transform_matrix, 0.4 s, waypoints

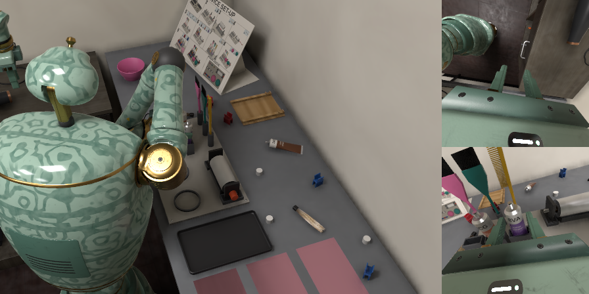R 431 -203 98, 47 -83 -30, -87 -49 -1, 44. L 383 333 263, 0 0 -100, 87 48 0, 36. Base. Camera -681 -527 1160, 70 13 -70, 19 -98 0
right matrix: 0.141 -0.871 0.471 0.431 -0.261 -0.491 -0.831 -0.203 0.955 -0.006 -0.297 0.098; gripper: 0.044
left matrix: -0.485 0.875 0.001 0.383 0.875 0.485 0.002 0.333 0.001 0.002 -1.000 0.263; gripper: 0.036
base: 0.000 0.000 0.000

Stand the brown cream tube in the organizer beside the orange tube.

right matrix: 0.152 -0.871 0.467 0.430 -0.257 -0.491 -0.833 -0.201 0.954 0.007 -0.298 0.099
left matrix: -0.485 0.875 0.003 0.383 0.875 0.485 0.000 0.333 -0.001 0.003 -1.000 0.263
